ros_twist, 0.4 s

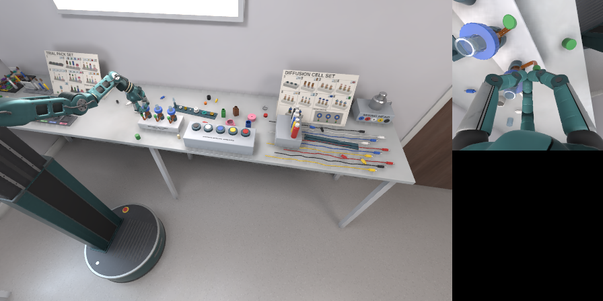R 156 563 130, 2 0 -100, -84 -54 -1, 2, tips 0 -10 151, 7 4 150, -9 5 151. Base. Camera 888 -295 986, -16 60 -79, 98 21 -3

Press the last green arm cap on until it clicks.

twist: {linear: {x: 0.009, y: 0.032, z: 0.008}, angular: {x: -0.01, y: -0.01, z: 0.00}}
gripper: {position: 0.000}
thumb: {thumb_x: 0.000, thumb_y: 0.030, thumb_z: -0.013}
index: {index_x: -0.041, index_y: -0.023, index_z: -0.023}
middle: {middle_x: 0.025, middle_y: -0.018, middle_z: -0.015}
cmd_vel: {linear: {x: 0.000, y: 0.000}, angular: {z: 0.000}}
